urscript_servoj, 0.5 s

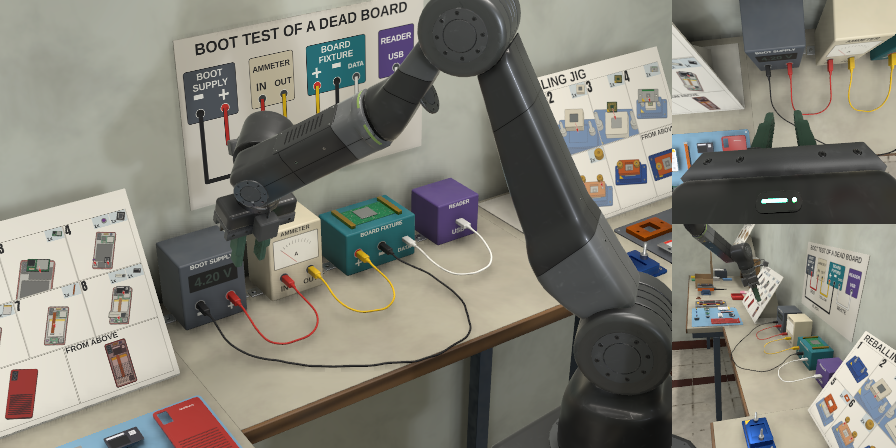R joints -32 36 86 -19 43 51, 598 210 188, 35 -4 -93, -12 -99 0, 28. Torso joints 453. Camera -571 928 968, 70 -53 -47, -61 -79 -3
servoj([-0.5654, 0.6285, 1.4959, -0.3296, 0.7533, 0.8935])
rq_move(191)
set_torso([0.453])

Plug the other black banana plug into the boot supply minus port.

servoj([-0.5697, 0.6074, 1.5073, -0.3253, 0.7693, 0.8919])
